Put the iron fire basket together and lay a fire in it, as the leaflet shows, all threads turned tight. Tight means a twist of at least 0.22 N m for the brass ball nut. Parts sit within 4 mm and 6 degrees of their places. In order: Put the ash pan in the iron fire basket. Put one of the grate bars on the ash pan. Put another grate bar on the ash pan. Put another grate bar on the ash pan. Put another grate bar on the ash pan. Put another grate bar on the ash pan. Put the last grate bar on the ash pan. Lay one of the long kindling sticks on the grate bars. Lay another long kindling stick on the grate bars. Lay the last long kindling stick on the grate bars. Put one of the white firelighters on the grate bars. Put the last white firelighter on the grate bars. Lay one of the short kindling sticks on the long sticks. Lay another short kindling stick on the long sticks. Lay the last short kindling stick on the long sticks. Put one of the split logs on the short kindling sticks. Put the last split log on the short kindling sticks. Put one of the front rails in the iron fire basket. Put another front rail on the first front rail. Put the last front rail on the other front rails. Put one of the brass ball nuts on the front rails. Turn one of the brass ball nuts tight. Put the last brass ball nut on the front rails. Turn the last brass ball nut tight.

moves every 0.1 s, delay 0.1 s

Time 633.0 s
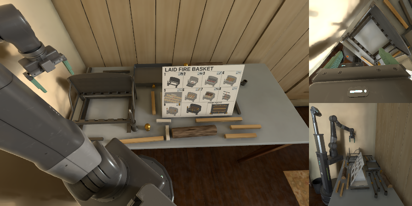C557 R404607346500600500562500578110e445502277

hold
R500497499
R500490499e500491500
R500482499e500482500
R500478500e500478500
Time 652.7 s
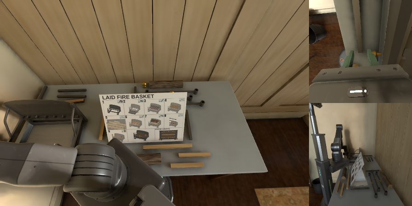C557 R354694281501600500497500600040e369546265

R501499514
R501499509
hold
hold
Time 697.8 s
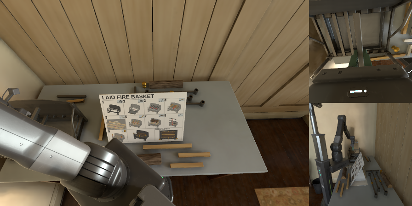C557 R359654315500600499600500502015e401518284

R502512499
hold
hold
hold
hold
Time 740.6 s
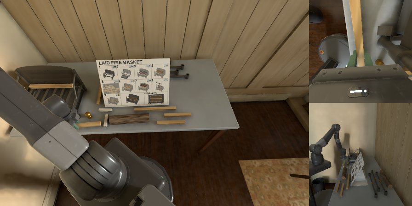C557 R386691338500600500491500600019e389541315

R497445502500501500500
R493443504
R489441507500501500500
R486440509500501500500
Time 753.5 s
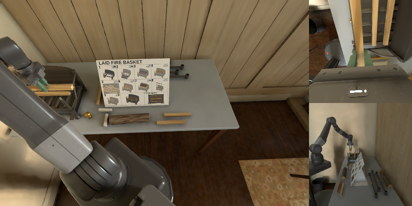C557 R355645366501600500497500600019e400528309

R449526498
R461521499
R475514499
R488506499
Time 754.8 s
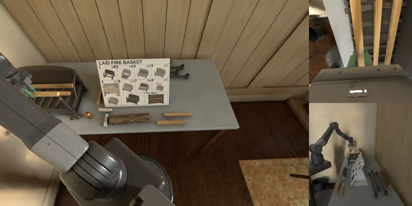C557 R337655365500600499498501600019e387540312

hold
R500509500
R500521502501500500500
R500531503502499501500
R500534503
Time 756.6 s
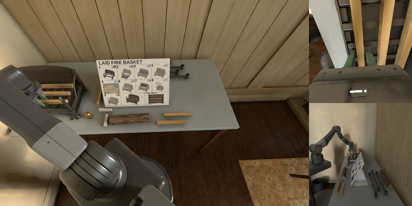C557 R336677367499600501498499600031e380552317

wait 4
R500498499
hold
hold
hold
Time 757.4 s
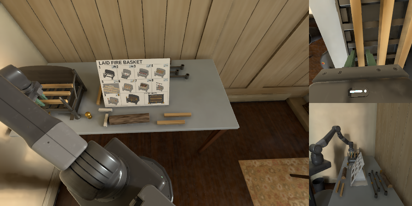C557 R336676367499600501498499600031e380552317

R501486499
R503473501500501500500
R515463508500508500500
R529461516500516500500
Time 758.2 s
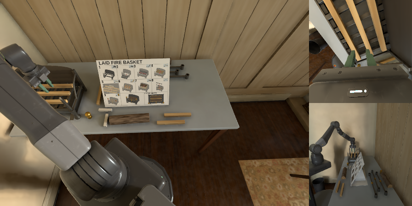C557 R359654378499600502541499591031e398535319

R563503504499534500540
R562513495499534500540
R560521488500532499540
R558525484500531499540
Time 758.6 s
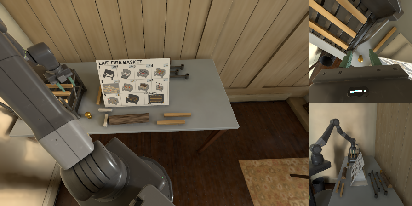C557 R385659377500600501580500560071e409530322

R556528482500530500530
R555528482500529500500
R553527482500527500500
R550526483500526500500
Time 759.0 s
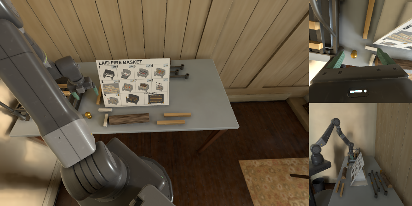C557 R409671370500600500598500520101e416530328

R539520486500520500500
R526513490500513500500
R512506494500507500500
R504501497
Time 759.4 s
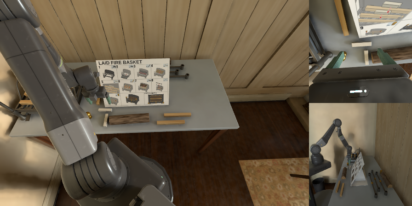C557 R421678366499600500600501498101e420533332

R500499499
hold
hold
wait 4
R500509499
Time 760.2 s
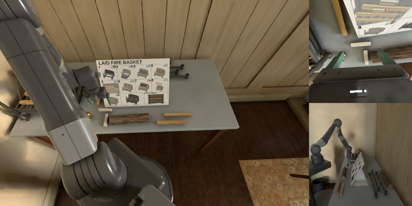C557 R421678366500600500600500498101e420533332

R500520499500500499500
R500529500
R501532500
R501529500
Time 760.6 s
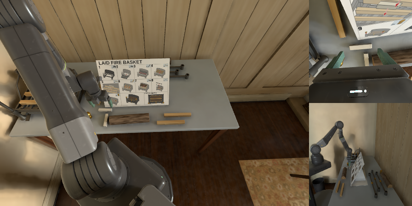C557 R421689366501600500600499498101e416542340

R501523499
R500518499
R500515499
R500509499
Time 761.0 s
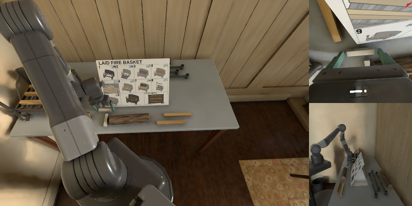C557 R421698367501600500600499498101e414550345

hold
hold
R500499499500500500497
R500499499
hold
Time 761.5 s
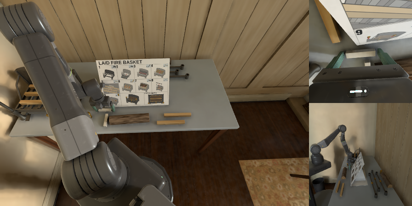C557 R421699367500600500600500498101e413550345

R501499499500500500497
hold
R500499499500500500497
hold
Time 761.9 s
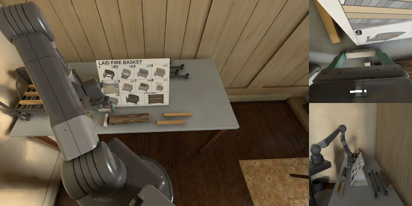C557 R421699366501600500600499498092e413550345

R500499499501500500497
hold
R500500499500500500497
hold
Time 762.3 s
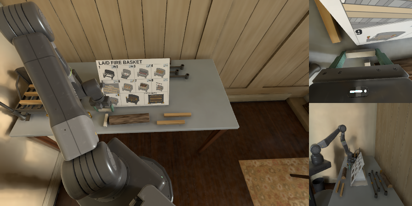C557 R421699366501600500600499498086e413550345

R500499499500500500497
hold
R500499499500500500497
R500499499500500500497
R500499499500500500497
R501499499500500500497
R501500499500500500497
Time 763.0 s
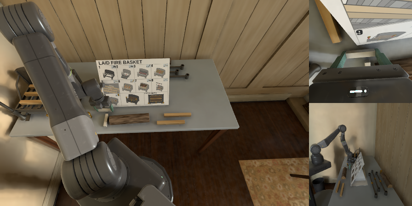C557 R421699367501600500600499498085e413550345

R500500499500500500497
R500499499500500500497
R500499499500500500497
R500497499501500500497
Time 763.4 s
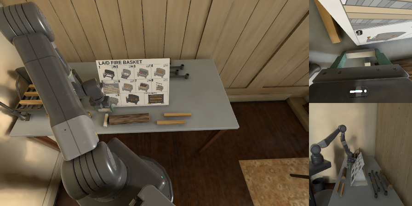C557 R421699366501600500600499498085e413550345

R500486499501500500497
R498473499500500500497
R486462502500500500497
R472457506500500500497
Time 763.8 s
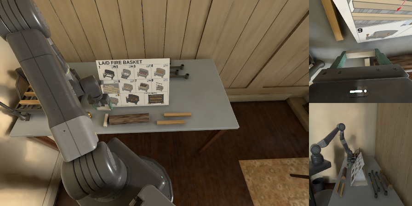C557 R418689367501600500600499498085e415542339

R460457510500499500497
R454460511500499500497
R450463512500499500497
R449465512500499500497
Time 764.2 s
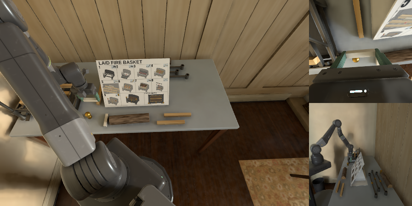C557 R399671372501600500600499499085e411533327

R447468512500499500497
R445471513500499500497
R443477514500499500497
R441482514500499501497
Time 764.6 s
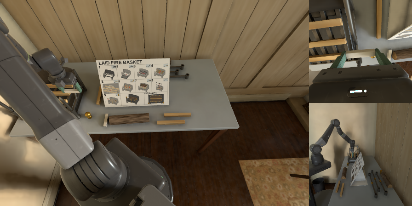C557 R376659378501600500600499500085e404533322

R440488514
R440491515
R441495514500499500500
R444498513
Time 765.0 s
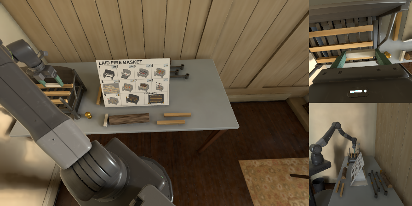C557 R350655384501600500600499501085e393543323

R456500510500500501497
R471500507500500501500
R486499503
hold
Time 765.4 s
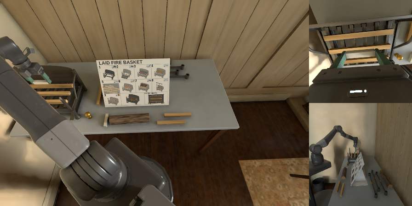C557 R336656388501600499600499502085e386552324

hold
hold
R501499500
hold
R501505500
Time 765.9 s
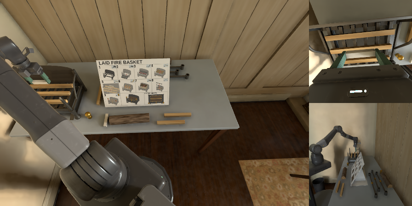C557 R336656388501600499600499502085e386552324

R501514502501500500500
R500525504
R500532505501500500500
R500533505
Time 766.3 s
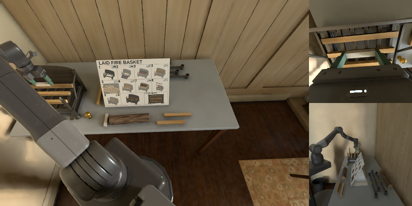C557 R336665389501600500600499502085e384558327

R501529503501500501500
R501522501
R501515499
R500508499
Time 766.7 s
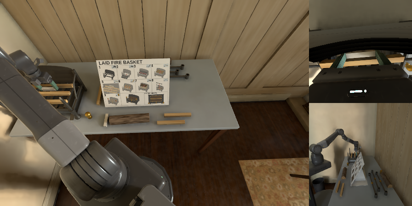C557 R336676390500600501600500502085e382564329

R500503499
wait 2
R500499499
R500499499500500500497
R501499500500500500497
R501499500500500500497
R501499499500500500512
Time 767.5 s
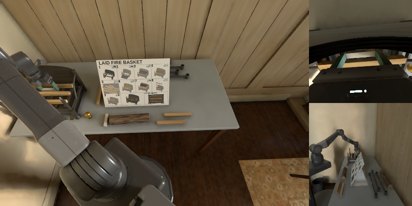C557 R336676391500600501600500502085e381565329

hold
hold
hold
hold
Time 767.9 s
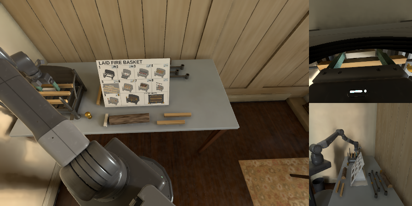C557 R336676390500600501600500502097e381564329

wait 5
R501486499
R504474498500501500500
R521471490500509500500
R540477481498518500500
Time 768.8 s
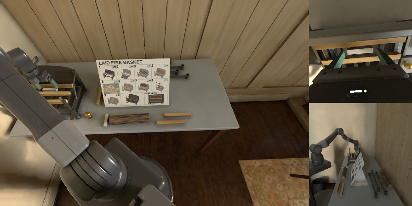C557 R339668389500600501600500497097e385557327

R553485474497525501500
R559493471497528501500
R561497470497529501500
R561497471496529501505
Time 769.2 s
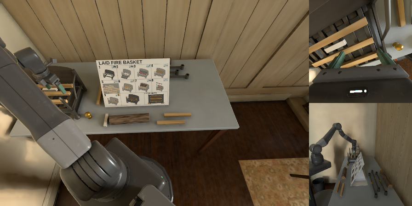C557 R363664377498600497591501458097e398539323

R561498471496529502500
R560499471497529502500
R560502471498529502500
R560506471498529502500
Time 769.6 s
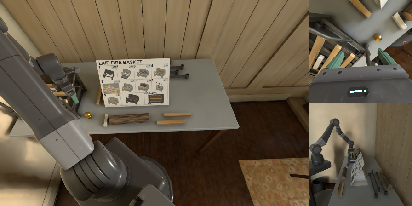C557 R389664365492600495564501423102e411528321

R559511471498530503500
R557515472498530503500
R555520474498528503500
R550522477499526503500
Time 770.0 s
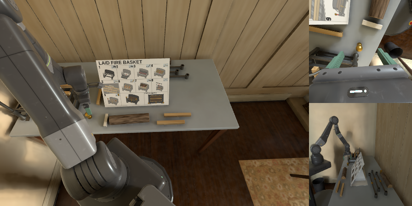C557 R413671354485599497525500403102e422525324

R538520482500521502500
R525515488500514501500
R512508493500507500500
R504502497
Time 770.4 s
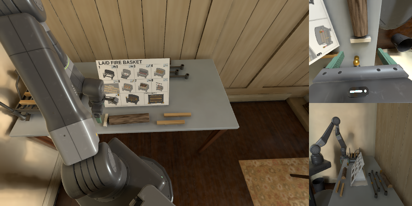C557 R425678348482598500502501400102e427528331

hold
hold
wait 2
R499500499
hold
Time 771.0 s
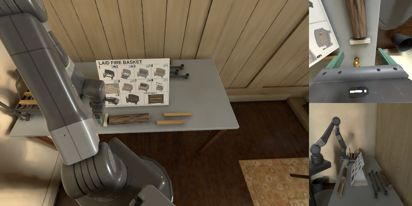C557 R425678348483598500502501400102e427528331

hold
hold
R500514500
R500529500499500500500
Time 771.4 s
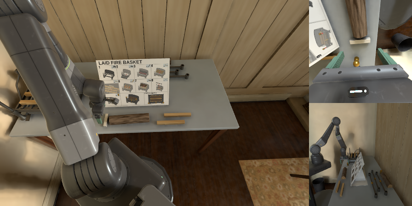C557 R425680349483598500502501400102e426530333

R500536500
R501534500
R500529499
R500522499
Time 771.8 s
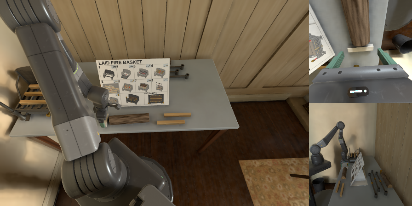C557 R425695348483599499502499400102e424544345

R500512499
hold
hold
R500499499501500500497
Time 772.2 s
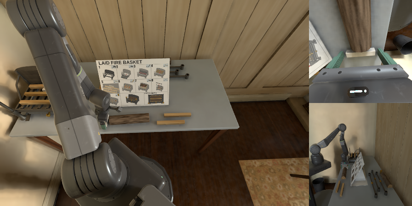C557 R425698349483599499502500400102e423547347

R500499499500500500497
hold
hold
R500500499501500500497
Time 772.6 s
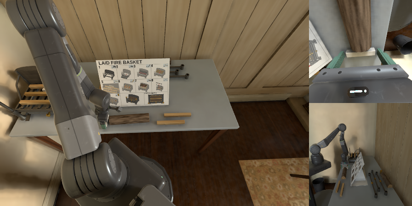C557 R425698349483599499502499400099e423547347

hold
R501499499500500500497
hold
R500499499500500500497
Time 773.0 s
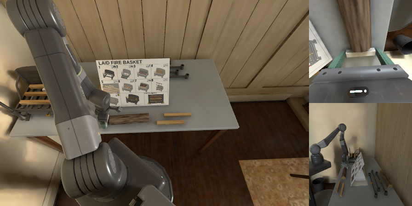C557 R425698349483599499502500400093e423547347

hold
R500500499500500500497
hold
R500499499500500500497
